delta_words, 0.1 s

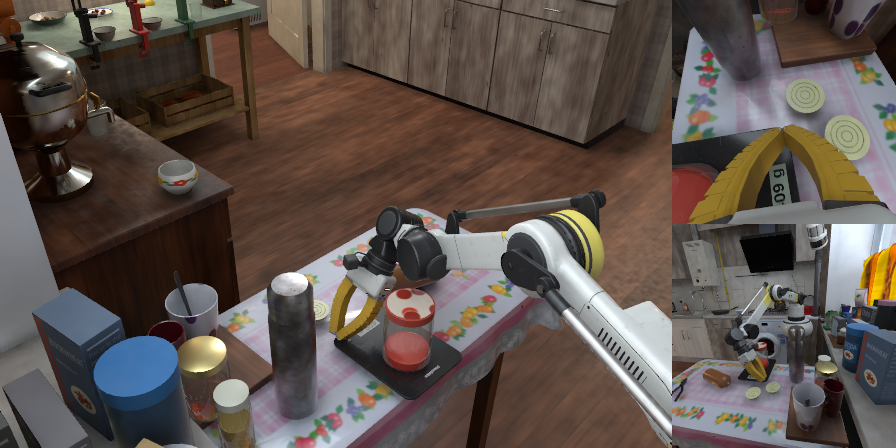R 0 900 938, -47 83 -30, -68 -12 73, 0. Camera 928, 0 55 83, 100 1 0

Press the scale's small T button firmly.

R up 8 away 2 tipaway 0 open 40
